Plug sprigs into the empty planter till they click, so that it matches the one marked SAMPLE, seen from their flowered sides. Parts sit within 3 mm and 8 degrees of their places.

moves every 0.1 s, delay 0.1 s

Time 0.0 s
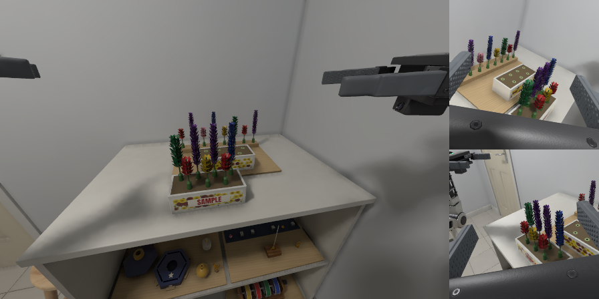C526 R537498310408507538538494592110e604563275 L429494314572507569570500428110e382561266

hold
R500498500 L500498500
R500493500e500493500 L500493500e500493500
R500486500e500485499 L500486500e500486500
R500479500e500479500 L500479500e500479500
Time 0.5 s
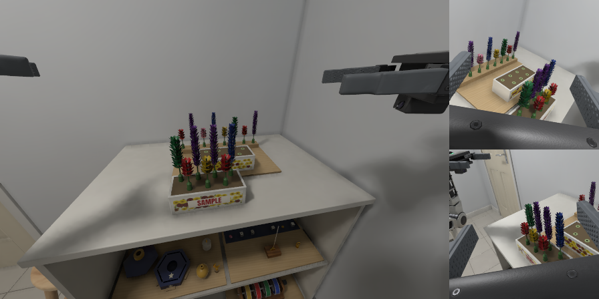C526 R537497310408507538538494592110e604563275 L429494314572507569570500428110e382562266

R500474500e500475502 L500474500e498474500
R500473500e501473502 L500473500e498473500
R500477500e501477501 L500476500e499476500
R500481500e500481500 L500481500e501481500
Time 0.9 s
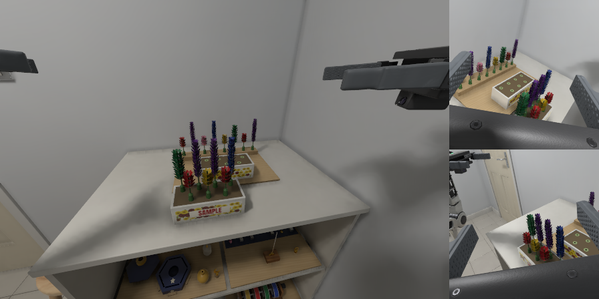C526 R537496310408507538538494592110e605561275 L429492314572507569570500428110e381559266

R500481500e499481500 L500482500e501482500
R500479500e500479500 L500480500e500480500
R500479500e500479500 L500479500e500479500
R500480500e500480500 L500479500e500479500
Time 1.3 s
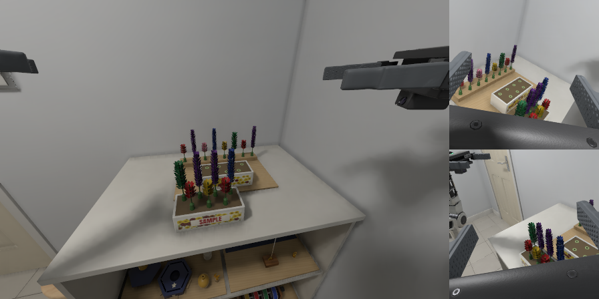C526 R537496310408507538538494592110e605561275 L429492314572507569570500428110e381559266

R500481500e500481499 L500481500e501481500
R500480500e500480500 L500480500e500480500
R500481500e500481499 L500481500e501481500
R500486500e499486497 L500486500e503487499
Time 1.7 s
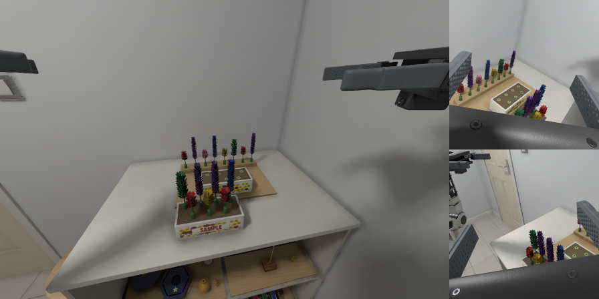C526 R537496310408507538538494592110e605561275 L429492314572507569570500428110e381560266

hold
hold
hold
hold
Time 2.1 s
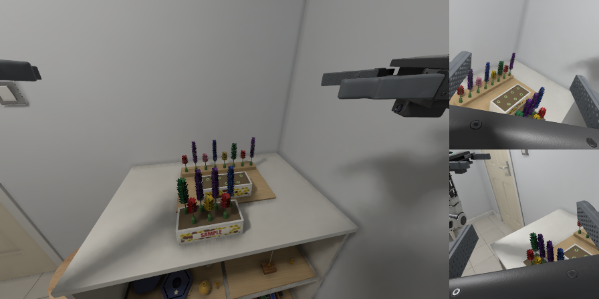C526 R537498310408507538538494592110e604563274 L429495314572507569570500428110e382562266

hold
L500499500
R499503502499500500500
R496513506495499498500
R492529511490498497500
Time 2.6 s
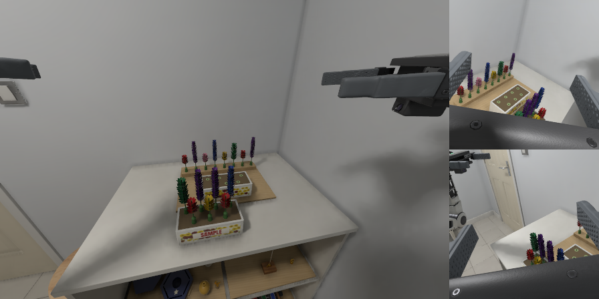C526 R537499310408508538537495593110e604564274 L429494314572507569570500428110e382561266

R488547514484498495500
R485563514479497494500
R482577510475495492500
R481588503472494492500
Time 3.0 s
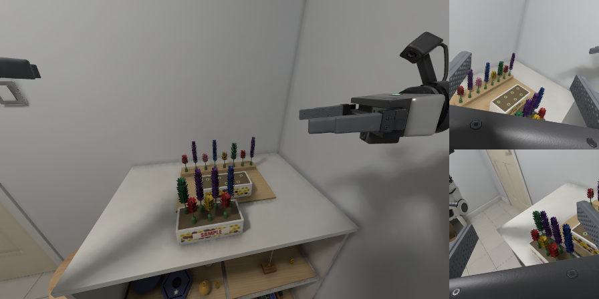C526 R531521316407523530534516593110e603572269 L429494314572507569570500428110e382561266

R481595492470493492500
R481597479469492491500
R483593468469492491500
R485585459470492492500
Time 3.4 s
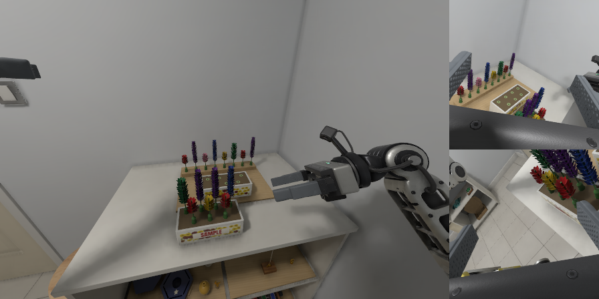C526 R523562311409541504528553580110e602582256 L429494314572507569570500428110e382561266

R488574454472492494500
R490561453476492495500
R493546457481493496500
R495531467486495497500
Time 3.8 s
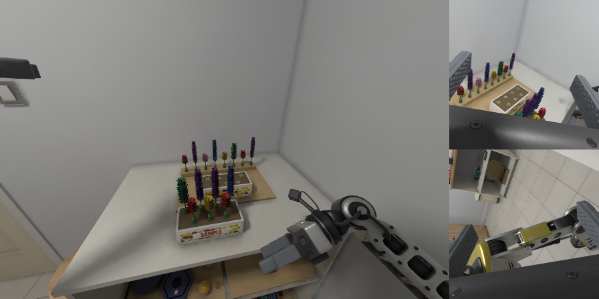C526 R517591292413544477524578557110e602587245 L429494314572507569570500428110e382561266

R498518479492497498500
R499508491497499499500
hold
hold
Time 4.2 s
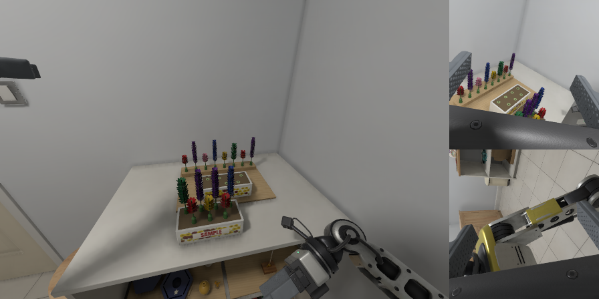C526 R516598284415543469524583550110e602588242 L429494314572507569570500428110e382561266

hold
hold
B501500498
B504500488
B509500473
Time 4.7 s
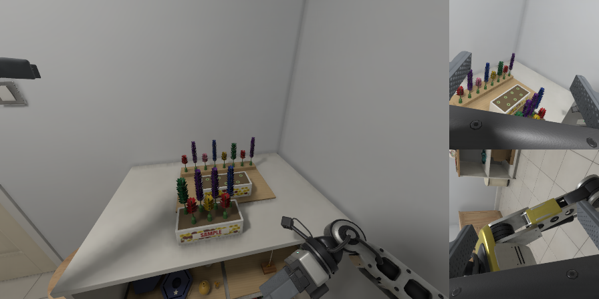C526 R516598285415543470524583550110e602588242 L429494314572507569570500428110e382561266

R501500500 B514499457
L501500502 B518499445
B521499435
L501500501 B522499430
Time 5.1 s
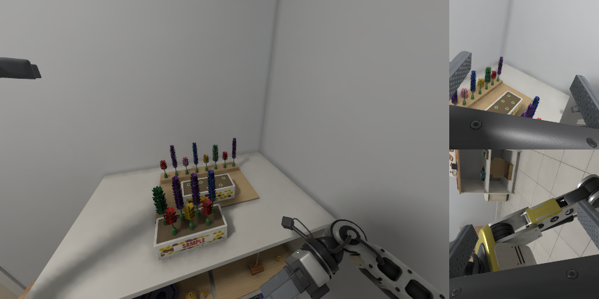C526 R516598284415543470524583550110e602588242 L430494314572507569570500428110e382561266

B523498428
B522498431
B520499438
B517500448
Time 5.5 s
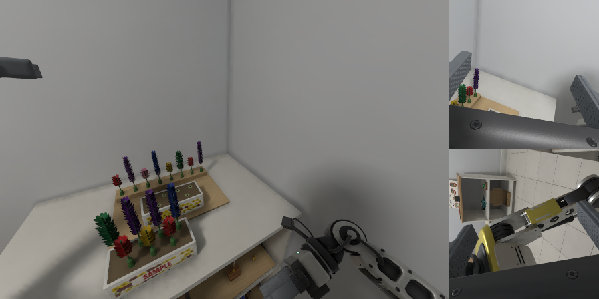C526 R516598284415543470524583550110e602588241 L430494315572507569570500428110e382561266

L499500498 B512500461
B507499476
hold
L499499498
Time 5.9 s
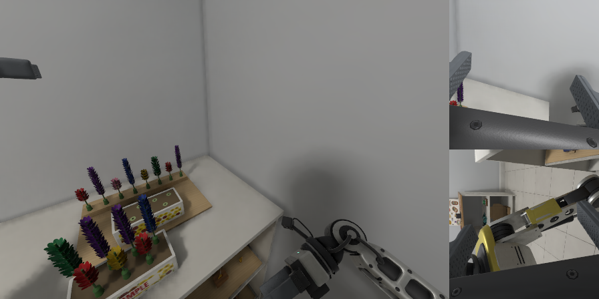C526 R516598284415543470524583550110e602588242 L430494314572507569570500428110e382561266

R499500500 L498500499
L499500500
hold
hold
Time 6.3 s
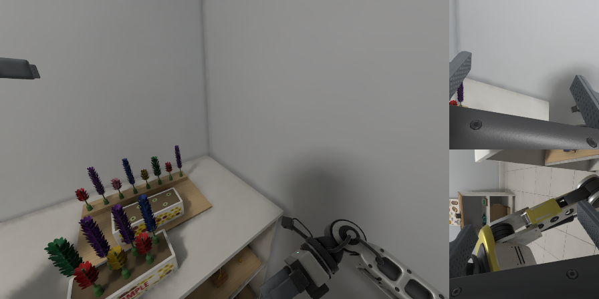C526 R516598284415543470524583550110e602588242 L429494314572507569570500428110e382561266

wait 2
L501500500
L503501501499500500500
L505502503498500501500
L507502504497501502500
L509503505495501502500
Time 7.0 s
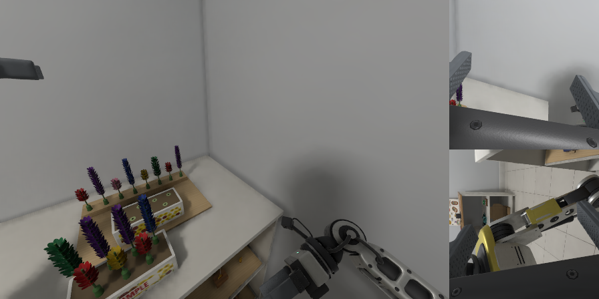C526 R516598284415543470524583550110e602588242 L431495315572509569570499428110e381560266

L511504506494500502500e499491505
L513506507494500503500
L515507508493500503500
L515509509492499503500
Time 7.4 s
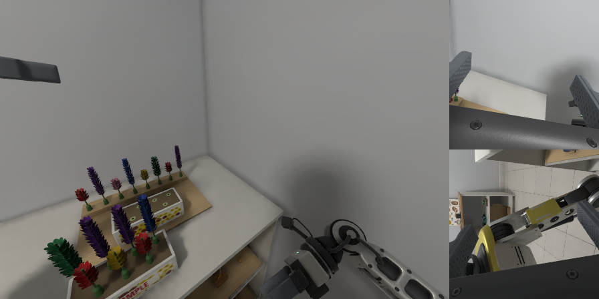C526 R516598284415543470524583550110e602588242 L436497318572518567569496428110e381555268

L515510510491499504500
L515512510490498505500e496483502
L514514511490497505500e496482501
L512517511489495505500e496482500
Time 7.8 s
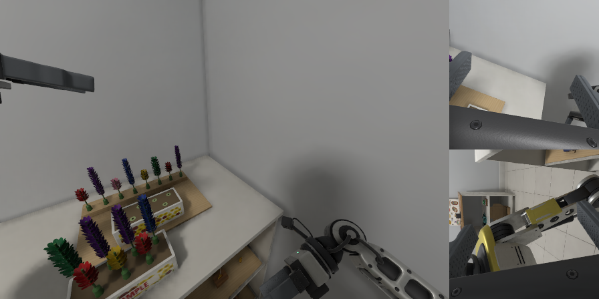C526 R516598284415543470524583550110e602588242 L443502322568532566571491431110e380549269

L510519511489494506500e497482501
L507520511489493506500e497482500
L504522512488492506500e495481497
L500524512488490506500e496481497
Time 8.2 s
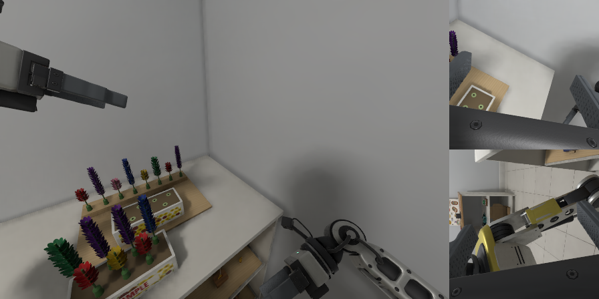C526 R516598284415543470524583550110e602588242 L447510327559548565578487439110e378541269

L496525511488488506500e496481496
L492525511488487505500e496482495
Re500499499 L487526511489486505500e496483493
L484527509489486505500e496484491
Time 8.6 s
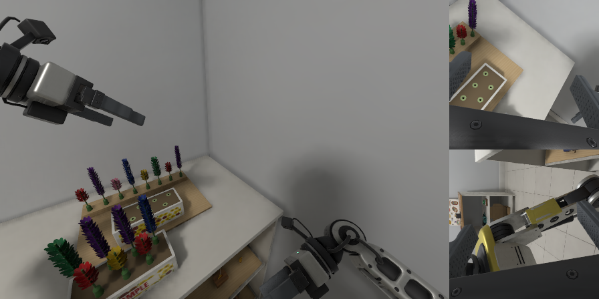C526 R516599284415543470524583550110e602588242 L445521332542564564589484457110e376534267

L480527508490484505500e496485491
L476526507490483505500e496484490
L473526505491483504500e496487489
L471525503492483503500e496488488
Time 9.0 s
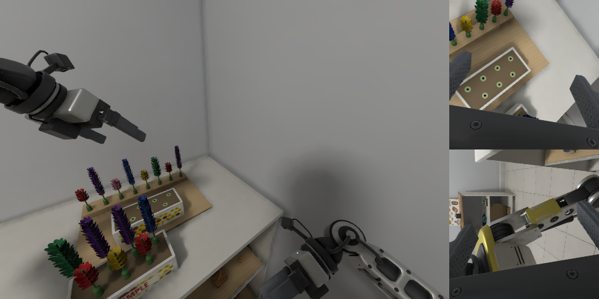C526 R516598284415543470524583550110e602588242 L436532335522576561597487482110e374527263

L469525501492482503500e496489488
L468524500492482503500e497491490
L468523498493483503500e497494490
L469521496494483502500e497493489
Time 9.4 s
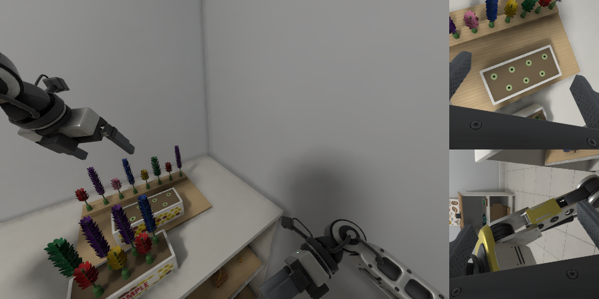C526 R516598284415543470524583550110e602588242 L422543336503583555599491509110e373523258

L469520495495484502500e497495489
L471519494495485502500e497497490
L472519493495486501500e497498490
L475517493496487501500e497497490
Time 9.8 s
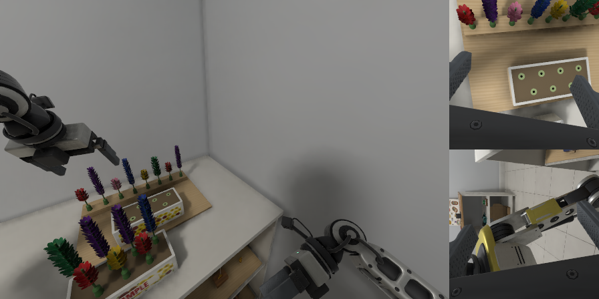C526 R516598284415543470524583550110e602588242 L409551334488587547594495532110e371521254

L478515493497488501500e498498492
L480514492497489501500e498498492
L482512493497490501500
L485510494498492501500
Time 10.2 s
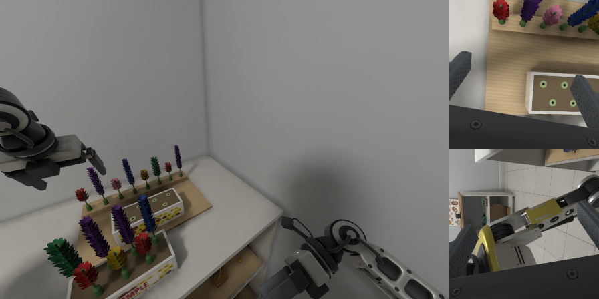C526 R516598284415543470524583550110e602588242 L400558331480589540587498548110e370521250

L488509494498493500500
L491507495499495500500e499499495
L493505497499496501500
L496502498
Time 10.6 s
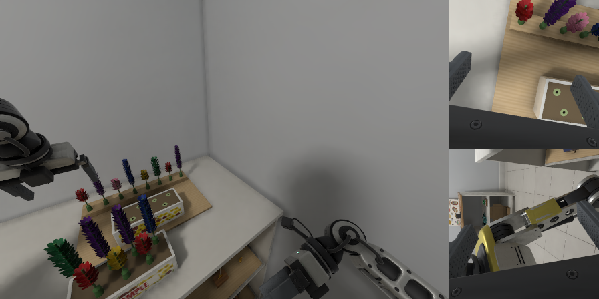C526 R516598284415543470524583550110e602588242 L395561329476590536583499556110e370521249

hold
hold
hold
L496507506500500500480
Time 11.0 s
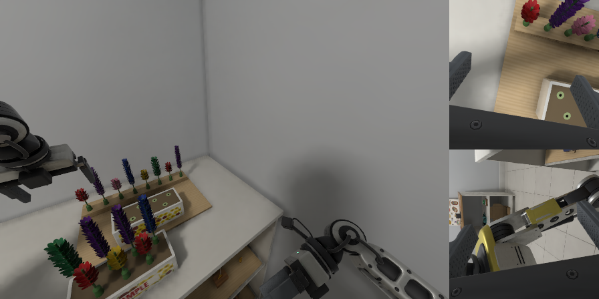C526 R516598284415543470524583550110e602588242 L394562329475590536582500557110e370522249

L491514513500500500460
L485521521500500499460
L482525524500500499465
L484523521
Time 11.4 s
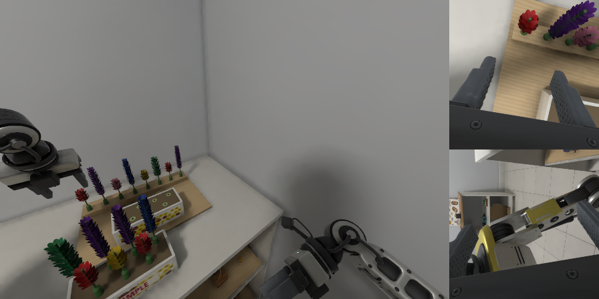C526 R516598284415543470524583550110e602588242 L389570337476590535582500558036e371522252

L488516516
L494508508
hold
L500500500
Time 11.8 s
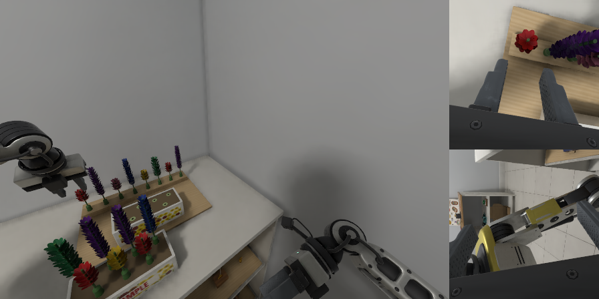C526 R516598284415543470524583550110e602588242 L386574341476590535582500557036e371522255

hold
L499501502
L495509507500500501500
L490518513
L487523517e505499513
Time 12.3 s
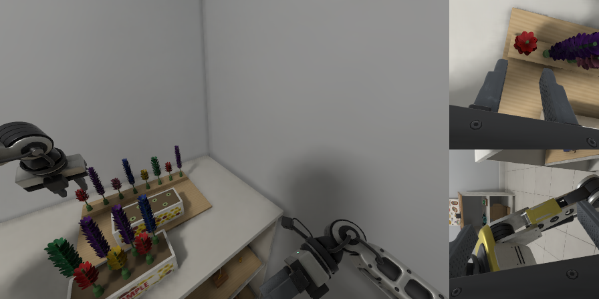C526 R516598284415543470524583550110e602588242 L384577343475590535582500557036e372523257

L488523516
L491518512
L494514508
L497507504
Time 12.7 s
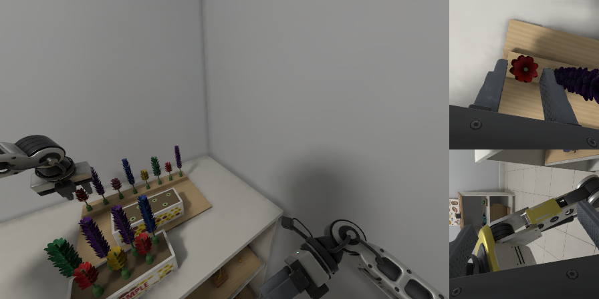C526 R516598284415543470524583550110e602588242 L380586349475590535582500558036e374523262

L499502502
hold
L500500500500500500464
hold
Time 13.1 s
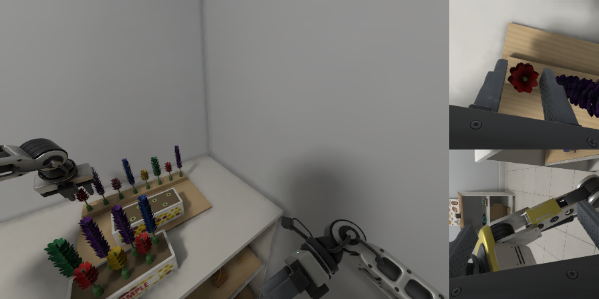C526 R516598284415543470524583550110e602588242 L380587350475590536582500557029e374523262

hold
hold
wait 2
L500494500
L500487500
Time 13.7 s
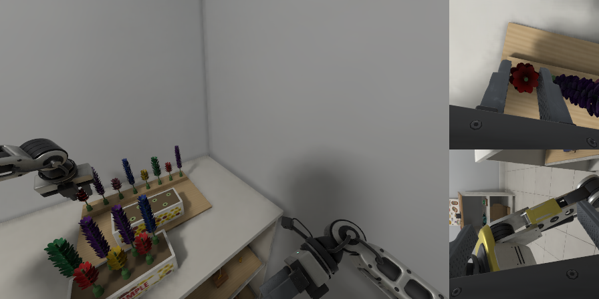C526 R516598284415543470524583550110e602588242 L380586350475590535582500558029e374523262

L500479500
L502473498
L508468490
L516466481
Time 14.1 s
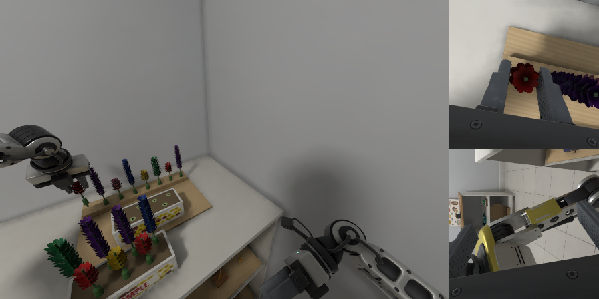C526 R516598284415543470524583550110e602588242 L381575348475590536582500557029e374521259

L529477475
L542492474e498495492
L550500480e504491505
L555501486
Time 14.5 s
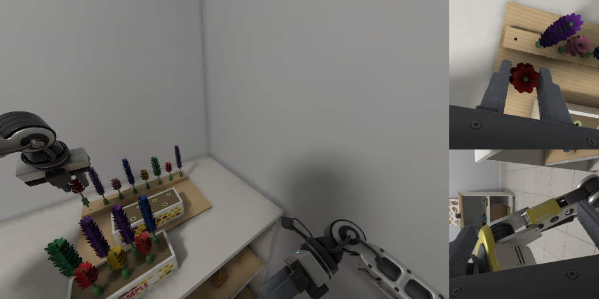C526 R516598284415543470524583550110e602588242 L397569338474590536582500557029e373519257

L557501490
L555501491
L551501491e518485526
L546502492e518484523
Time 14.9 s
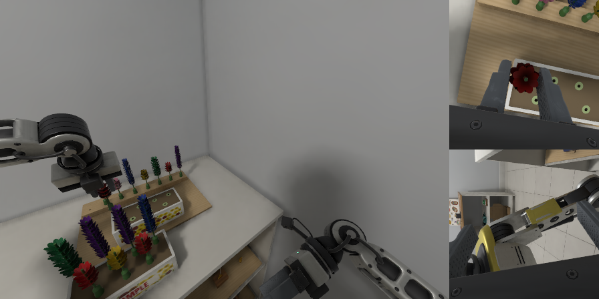C526 R516598284415543470524583550110e602588242 L420569333474590536582501558029e379513267

L532505494e514492518
L518508497e508498511
L507506499
hold
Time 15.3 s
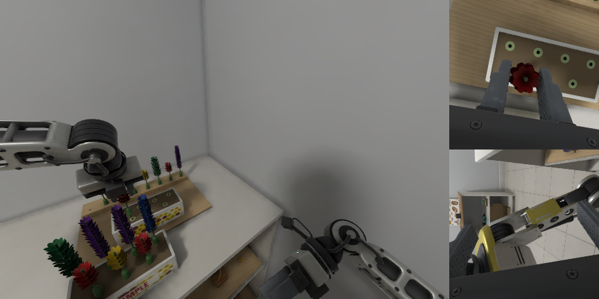C526 R516598284415543470524583550110e602588242 L429572331475590535582500558029e384511272

L501500500
hold
L500500500
L500501500
L500502500
L500504500
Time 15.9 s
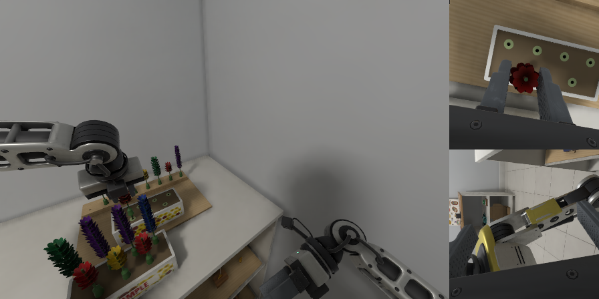C526 R516598284415543470524583550110e602588242 L429572331475590535582500558029e384511272

L500505500
L500506500
L500506500
L500506500
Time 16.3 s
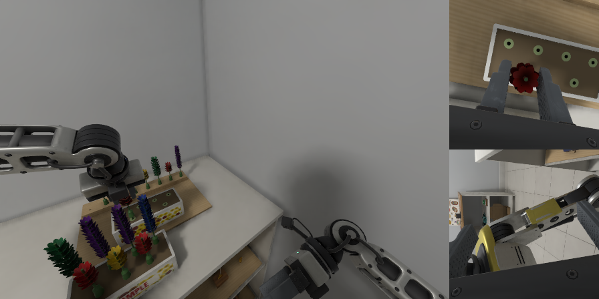C526 R516598284415543470524583550110e602588242 L429574331475590535582500557029e384512273

L500506500
L500506500
L500505501
L500505501
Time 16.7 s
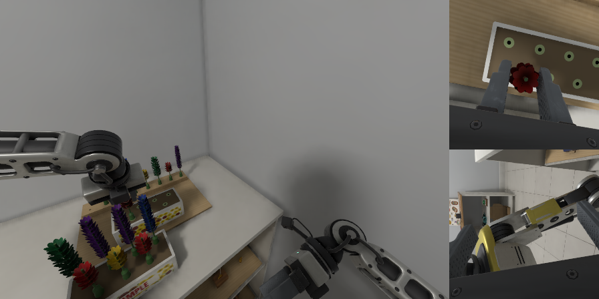C526 R516598284415543470524583550110e602588242 L429576331475590535582500557029e384513273

L500507500
L500510500
L500512500
L500500501500500500500
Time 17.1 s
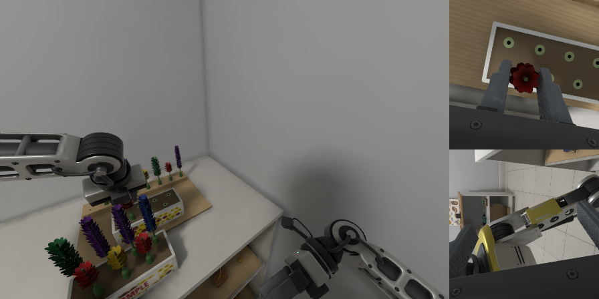C526 R516598285415543470524583550110e602588242 L429577332474589536582501558029e384513274

L500500501499500499500
hold
hold
hold
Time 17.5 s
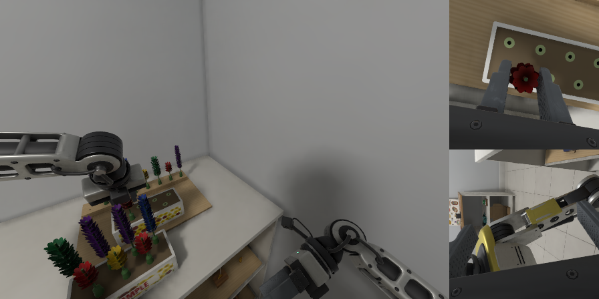C526 R516598284415543470524583550110e602588242 L429577331474590535582500558029e384513273

hold
L501499500
L501498500
L501497500
hold
hold
L500500500
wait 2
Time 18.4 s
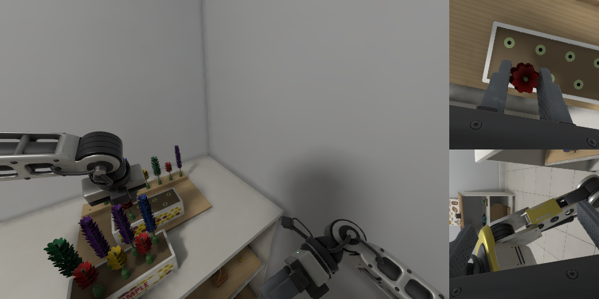C526 R516598284415543470524583550110e602588242 L429577331475590535582500558029e384513273

hold
L501500500500500500510
L501500500500500500508
L500500499
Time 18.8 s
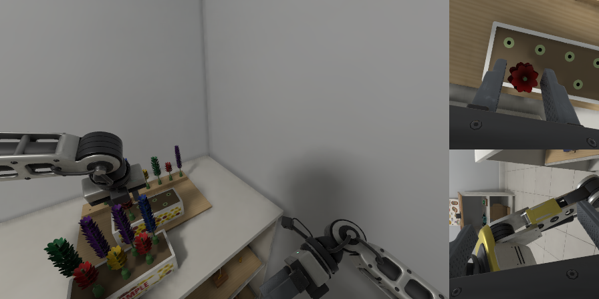C526 R516598284415543470524583550110e602588242 L429577331475590535582500558037e384513273

hold
L497498503
L493493510
L488488519
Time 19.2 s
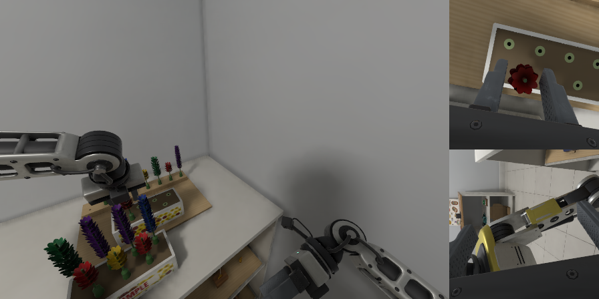C526 R516598284415543470524583550110e602588242 L428575333475590535582500558037e384513273

L484486530501501500500
L485488538
L492496544501502501500
L499502547501503501500e521499524
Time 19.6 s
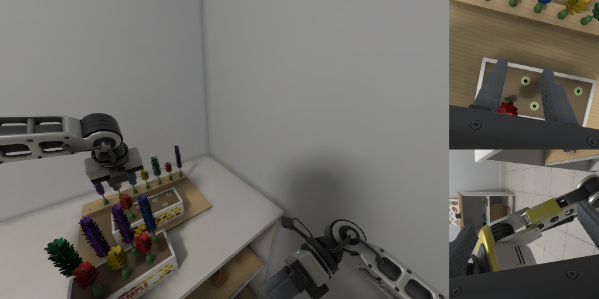C526 R516598284415543470524583550110e602588242 L423571348475590536583500556037e387513277

L503505547502503501500e524500526
L503505543
L503505534
L503504522501501500500
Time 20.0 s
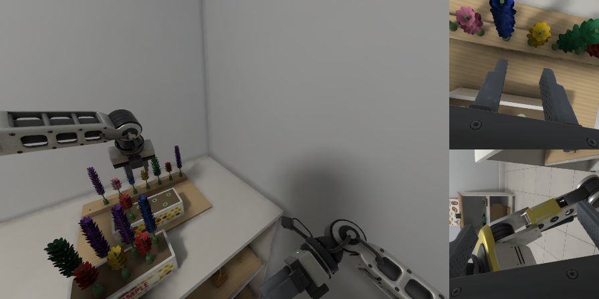C526 R516598284415543470524583550110e602588242 L424573366475589538584500554037e397514287

L502502510
hold
L500500500
hold
L498503503
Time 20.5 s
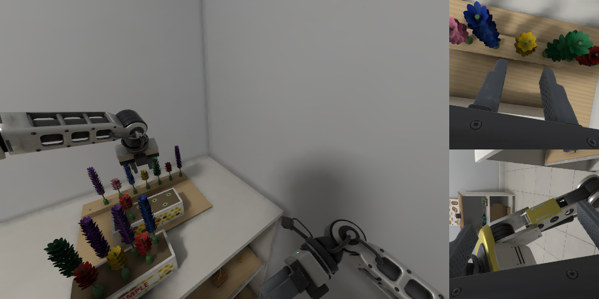C526 R516598284415543470524583550110e602588242 L425573368476589539584500554037e398515288

L493513509
L490522514500500501500
L489525516
L490523515
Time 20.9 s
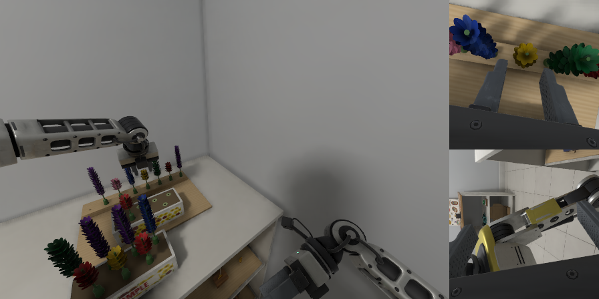C526 R516598284415543470524583550110e602588242 L421581374475589539584500554037e400519291

L491518512
L495512507
L498505503
hold
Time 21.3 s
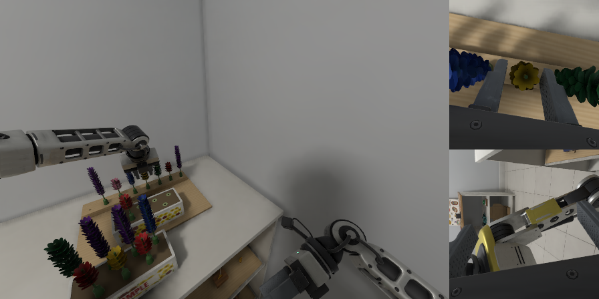C526 R516598284415543470524583550110e602588242 L419587377475589539584500554037e402523292

hold
L500500500500500500463
hold
hold
